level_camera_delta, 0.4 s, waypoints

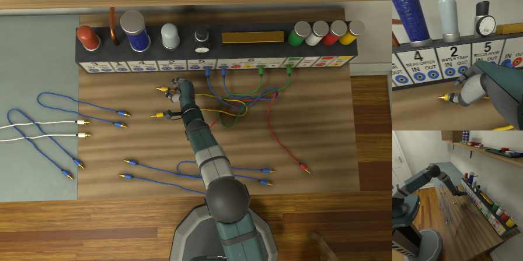R -83 1234 311, -65 69 32, 43 -1 90, 11, tips 15 29 124, 15 66 126, 6 44 74. Base. Camera 1276, 1 99 13, 100 -1 0

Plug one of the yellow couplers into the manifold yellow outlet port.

R499530501499501500499t500500500i500500499m500500500 B500500500
